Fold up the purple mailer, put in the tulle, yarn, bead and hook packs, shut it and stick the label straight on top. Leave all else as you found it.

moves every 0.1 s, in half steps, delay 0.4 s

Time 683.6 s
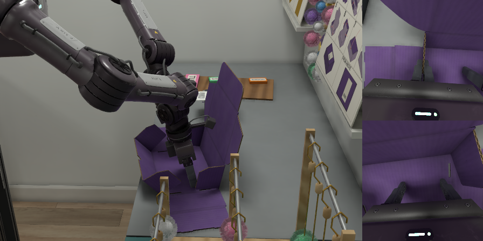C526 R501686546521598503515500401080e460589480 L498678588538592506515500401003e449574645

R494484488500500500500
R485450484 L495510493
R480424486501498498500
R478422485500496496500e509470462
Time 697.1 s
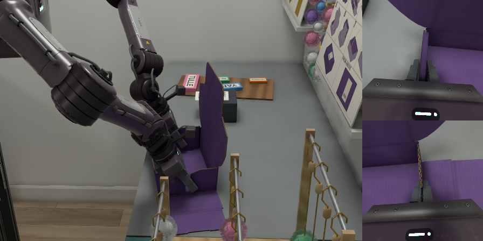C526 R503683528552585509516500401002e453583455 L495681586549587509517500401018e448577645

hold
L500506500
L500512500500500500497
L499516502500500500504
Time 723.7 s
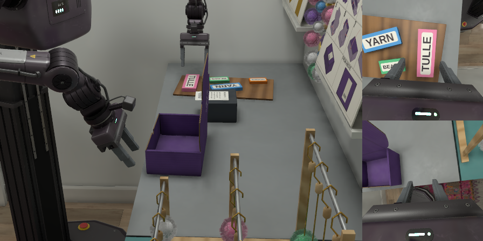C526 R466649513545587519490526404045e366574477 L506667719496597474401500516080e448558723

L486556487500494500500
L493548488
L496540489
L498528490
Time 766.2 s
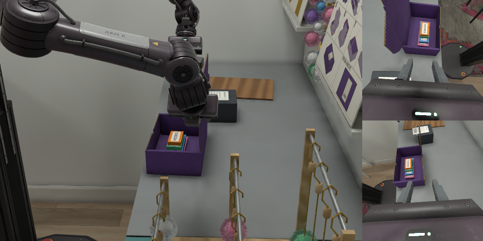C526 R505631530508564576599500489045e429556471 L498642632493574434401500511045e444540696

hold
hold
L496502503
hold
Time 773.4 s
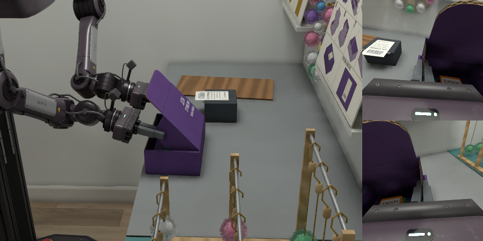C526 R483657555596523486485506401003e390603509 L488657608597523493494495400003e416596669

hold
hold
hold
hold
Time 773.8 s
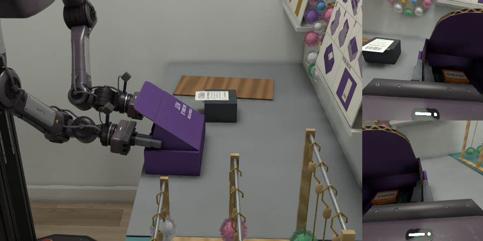C526 R481663555598514488487505401002e389604516 L487663609599514491492496400002e410600662

hold
hold
hold
hold
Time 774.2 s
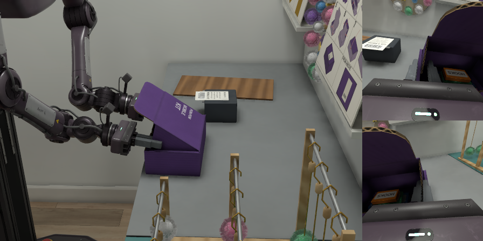C526 R481663555598515487486505401002e389604516 L487664609598515491492495400022e410600662

hold
L500502496
hold
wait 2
L455492520e462494533
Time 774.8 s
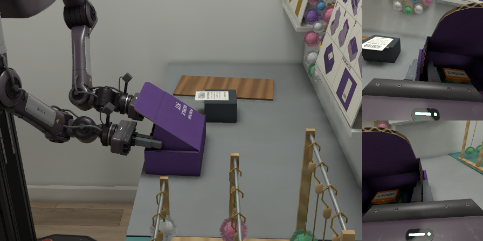C526 R481663555598515487486505401002e389604516 L487664609598516491491495400022e410600663

L418482545e424484561
L442480583504504502500e429466588
L491480607509510504540e471444606
L519474585522526510540
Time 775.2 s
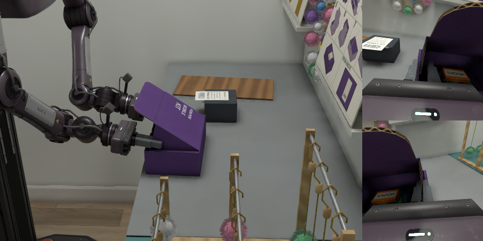C526 R481663555598515487486505401002e389604516 L486664609598515491491495401022e410600662

L526468543533540518540
L521464517538546523540
L517464502540548524540
L514464494540550524500
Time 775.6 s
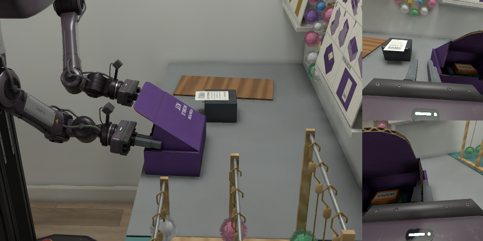C526 R481663555598516487486504401002e389605516 L478659627597520486485500401022e398593680

L512464488540550524540
L513466477540548524540
L515466465540548524500
L513466449540548524500
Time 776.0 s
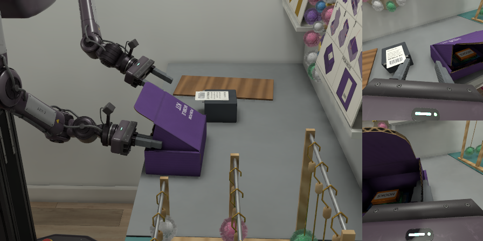C526 R481664555598515487486505401002e389605516 L483651630583542463451522416066e407571701

L513468435540548524500
L515468427538546523500
L515466423536544522500
L513468409534540521500e623544415
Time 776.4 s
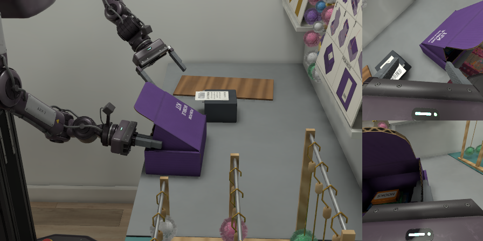C526 R481664555598515487486504401002e389605516 L486643625558567454421532448110e413553709

R498504504499498502520 L512470382529534518500e640538383
L513480358520524514500
L511494348512516508500
L499520395509510504500
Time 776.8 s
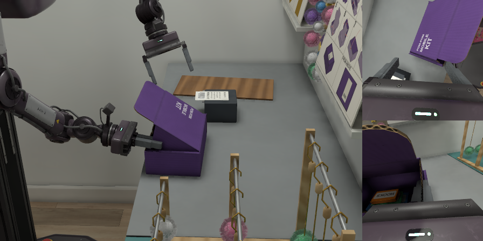C526 R481663554598515486485506401003e389605516 L489636611530587461405527488110e427557702

L496548447
L496546485502500501500
L496524498
hold
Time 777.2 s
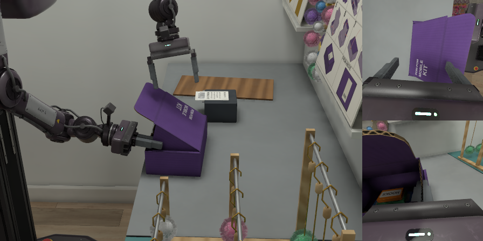C526 R481664555598516487486505401005e389605516 L491633583515595471402518510110e453565675

L500504500
hold
hold
hold
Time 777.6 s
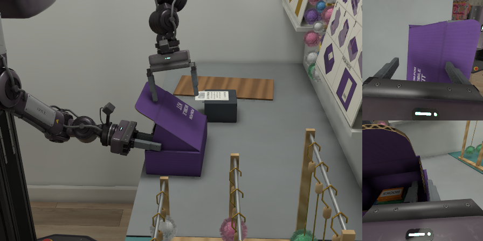C526 R481664555598516487486505401022e389604515 L491640579513595473402517511110e456568667

hold
hold
R498504499
R500504500 L496502500
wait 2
R451492492e453496482
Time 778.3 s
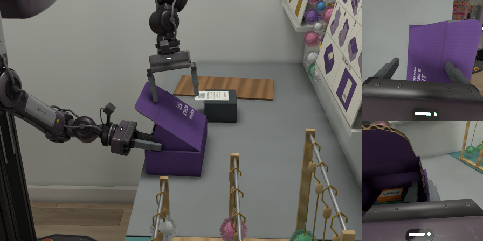C526 R481664555598516487486505401022e389605515 L491640579513595473402517511110e455568667

R411482477e406490464
R425482435e405478439
R467486398500498504540e440466407
R501486401502490523540e476444369
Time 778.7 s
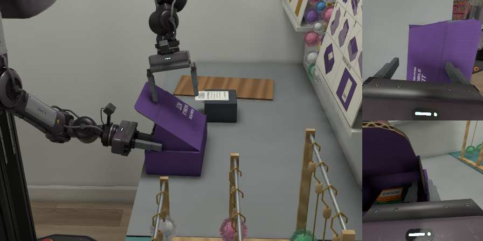C526 R481664555598516487486505401022e389605516 L491640579514595473402517511110e455568667

R518480426504480542540
R524476454505476554540
R527476475506474556540
R536486490505478549540e555422413 L492510503
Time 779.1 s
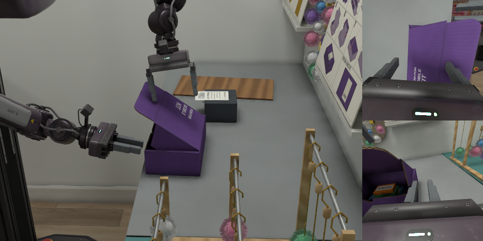C526 R468660542598518488487505401022e372600503 L490640579514595473402517511110e455568667

R549496495502482541540 L485522504499500502500
R560502495502484538536 L483530503500502504500
R571506496502484537500 L485532504500502504500
R582512495503486535500 L484532506500500504500
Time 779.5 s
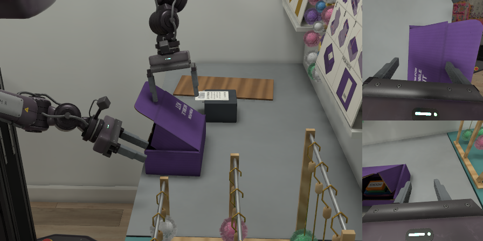C526 R473655530585553505502507400059e375583474 L491640579513595473402517511110e455568667

R589514499504486538500 L484536506500500504500
R595514501505484540500 L485538504500500504500
R593512505503484539500 L485538504500500504500
R577510515504486533500 L488536503501500503500
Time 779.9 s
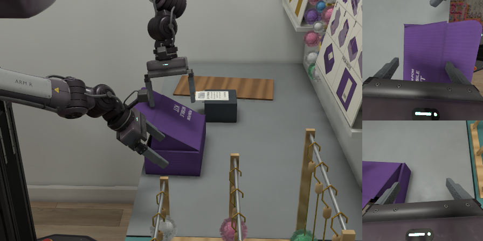C526 R486655529565574516512510401110e388576468 L488645579511596473402514512110e454570667

R560510522502488528500 L490532502501500503500
R551512527501490525500 L492530503501500503500
R536516559501492516500 L492534503500500504500
R513526597501496507500 L492542503501500507500
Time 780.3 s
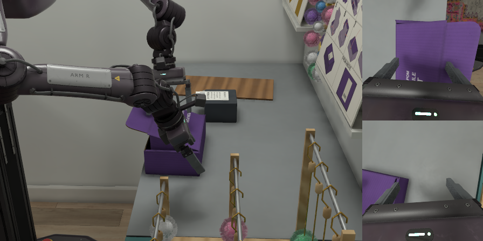C526 R507658527540589524519517403110e412582479 L485653579507596473401510512110e452573666

R495538604499500502500 L489522504501500521500
R487548587 L485492504503502535500
R483554558 L475478501504500533500
R483556532 L464484501504500520500
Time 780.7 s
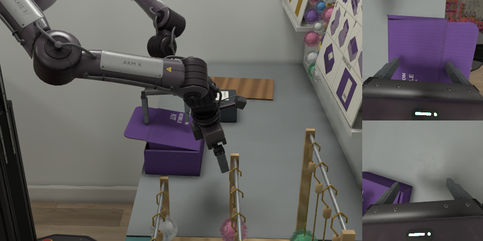C526 R519660535522593529523524406110e434579495 L484660580504596474401507512110e451575665

R487536514 L472494502501500507500
R491512505 L488498503
R496502500
hold
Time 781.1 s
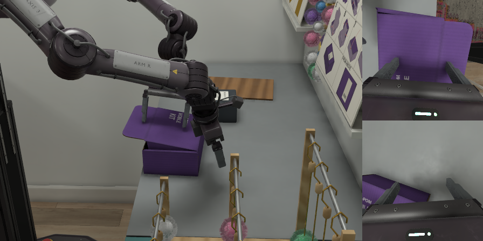C526 R518670554520594528523524405110e436582508 L480661580484596476402486512110e454575658

hold
hold
hold
R499498502 L500502500
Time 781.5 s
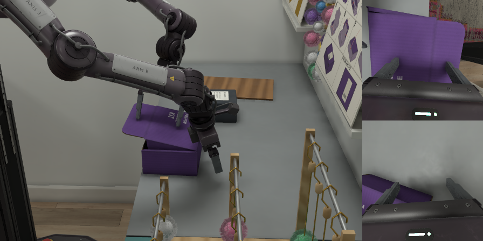C526 R517675556521594528523523405110e436584510 L477659581480595476402483512110e454575659

hold
hold
hold
R494500499 L494518499499500475500
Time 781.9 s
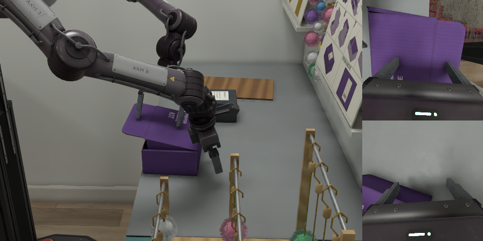C526 R517675556521594528523524405110e436584510 L477659581480595476402483512110e454575658

R491500500 L487534498495500451500
R488500503500498500500 L481538502495498451500
R489500504e508494497 L488536503495498460500e468508543
L497532501495500464500
L509524500497500465500
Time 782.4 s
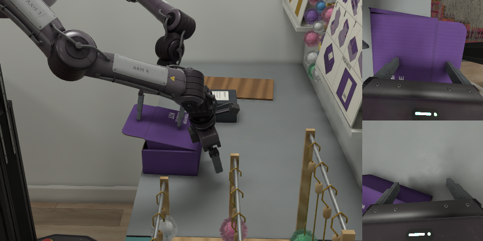C526 R517675556521594528523524405110e436584510 L477661580487596476401490512110e453576661

L516520499499500471500
L517518502500500478500
L512514503498500486500
L509512504499498493500
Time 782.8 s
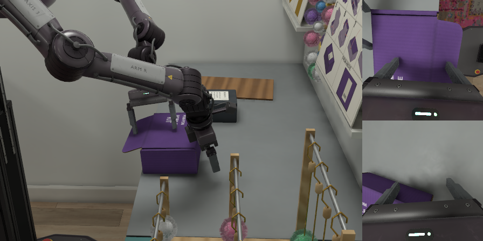C526 R515674556521594528524523406110e435583508 L475667581518594471403522511110e445578671

L505504504501498507500
L496496503504500520500
L488486503504500524500
L479478503503500526500
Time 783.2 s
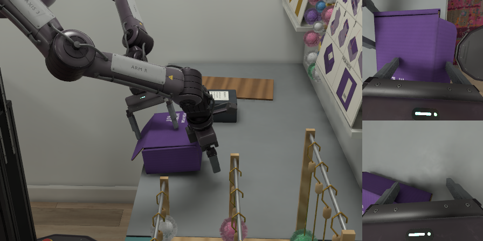C526 R515675556521594529523524406110e436583509 L477668580530590470407535511110e443578673

L471478506502500523500
L469480505503500517500
L479488501502500510500
hold
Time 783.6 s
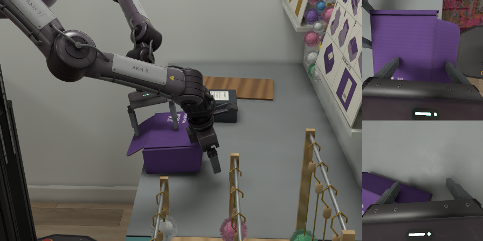C526 R516675556520594528523524406110e436584509 L476667580518594472403522511110e444579671

hold
L483504503
L469508505500500496500
L479514503500500487500
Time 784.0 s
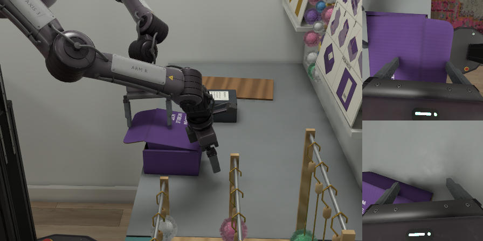C526 R515675556521594529523524406110e435584508 L470662581505596473401508511110e446578670

R496500500 L497516501499500479500
L508512502498500486500
L513506500499500493500
L517508497498500481500
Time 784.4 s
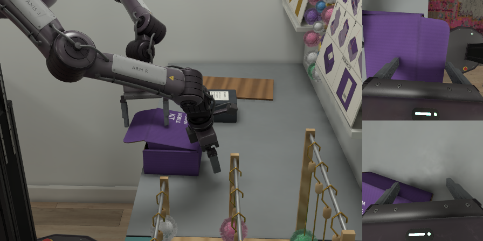C526 R515675556520594529523524406110e435584508 L468663582506596473401509511110e444579672

L520510496497500465500
L521506499496498462500
L527496500495498469500
L535484497497500488500
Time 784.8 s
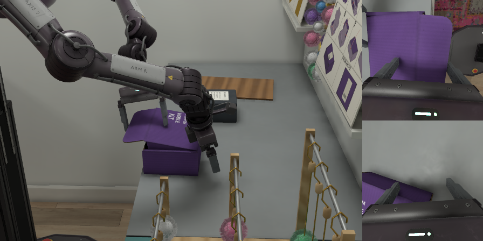C526 R515675556521594528523524406110e435584508 L468665582516595472403519511110e442579674

L540476495500500504500e520488492
L546476493502498514500
L546480493502498519493
L541490498502498519500
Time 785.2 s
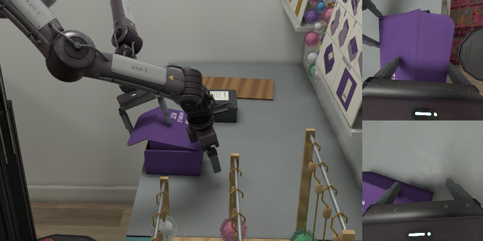C526 R515675556521594528523523405109e435584508 L473666581538587470410542510110e440578677

L534500499501498516490
L523504498
L516508499
L502520501500500518490
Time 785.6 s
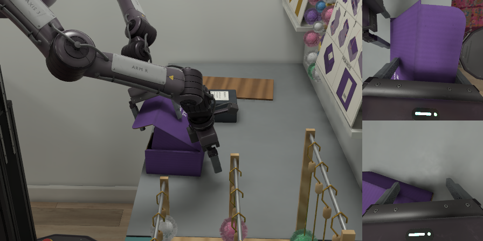C526 R516675555522594528522523405109e436583508 L481660580530591471407535511110e444577674

L496528500501498536500
L481538502503498546500
L469546505504500551503
L462554506506500556500
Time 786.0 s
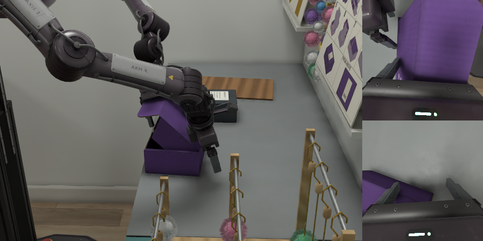C526 R516674556522594528522523405109e436583508 L486659580527592472405531511103e446577671

L454562507506500561500
L454568507507500559500
R502504496500500500500 L502502496499500502500
L504500497500500504500
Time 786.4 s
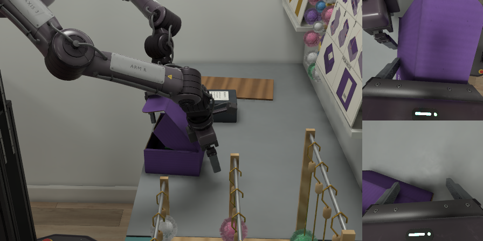C526 R516674556522594528522523405109e436583509 L488657579514595472402517511105e450576666

R500498500
hold
hold
hold
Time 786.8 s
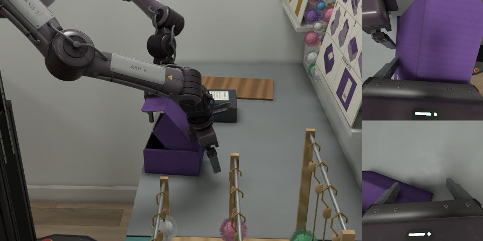C526 R516675555522594528521523405110e436584509 L487657579514595473402517511107e449576667

L479486503498504513505
L463466507498508517500
L459456507499506520500
L458458504499502520500
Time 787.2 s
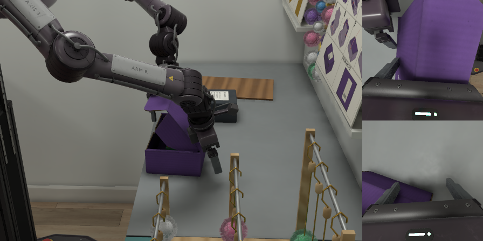C526 R517675555522594527521522405109e435584508 L489656579511596473402514511107e451576665

L461474503499500515500
L466496506501500512500e508486502
L471512506e510484503
L477518502e503492504
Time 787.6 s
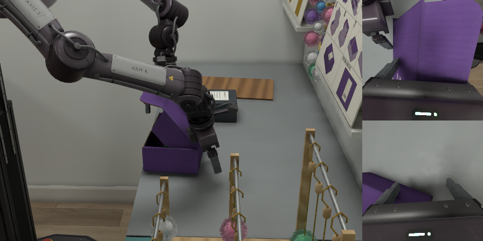C526 R516675555522594528521523405110e435584508 L483650580501596473401505515110e452574666

L484514501
hold
hold
hold
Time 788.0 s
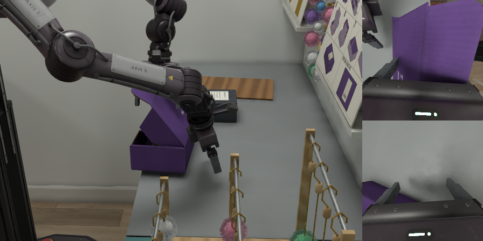C526 R516675555522594528522523405110e435583508 L476648581493596474401497515110e453572667

hold
hold
L499502502
hold
L497502501
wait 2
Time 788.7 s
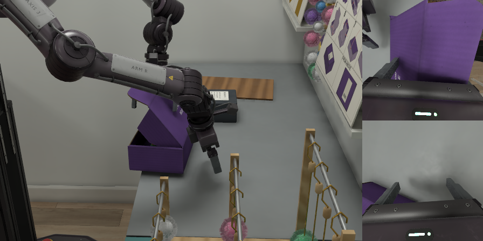C526 R516675555522594528522523405110e435583508 L475649582492596474401496515110e452572667

L500504500499500488500
L500506500498500477500
L500496500494498475500
L497482501495498478500
L491454500497500488500
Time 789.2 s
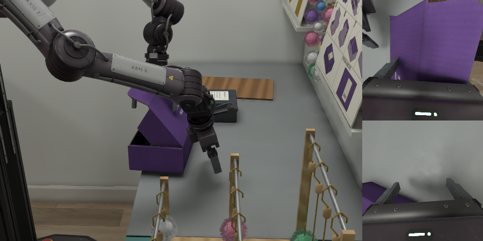C526 R516675555522594528522523405110e435583508 L475650582494596474401497515110e452572667

L484428497
L482414496e530458503
L485416495501500503500e546436497
L507430495501500507500e549428490
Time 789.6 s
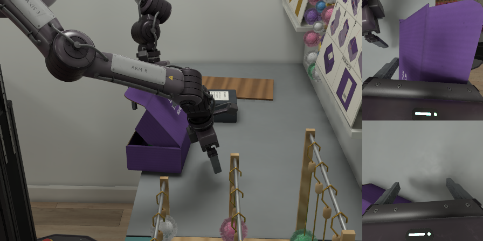C526 R516675555522594528522523405110e435583508 L475647582510596473402514514110e449572673

L535452492500500509500e544428481
L561478489502500510500e542434473
L574500489502500510500e533458465
L560524491e518488471
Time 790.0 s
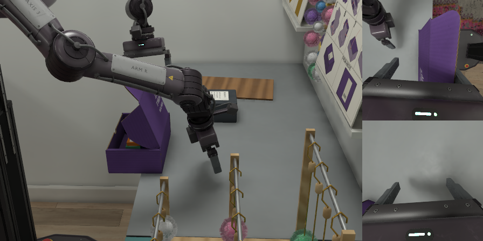C526 R516675555522594528522523405110e435583508 L472629581510595472402514514110e454564674

L536538495
L513528500500500500500
hold
hold
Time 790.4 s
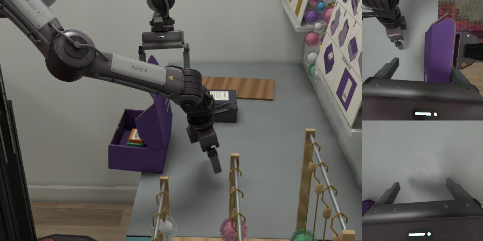C526 R516675555522594528522523405110e435583508 L486625579503596473401507514110e463551668

hold
R487490463500502500460
R474480425499506502460
R464476409499506502460
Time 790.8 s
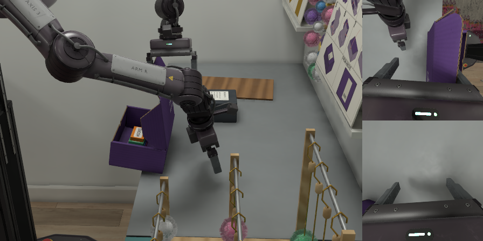C526 R516675555522594528522523405110e435584508 L489630578503596473401507514110e463553666

R461474415502506501500
R451474421499508502460
R439474433499508502460
R424476450499510502467
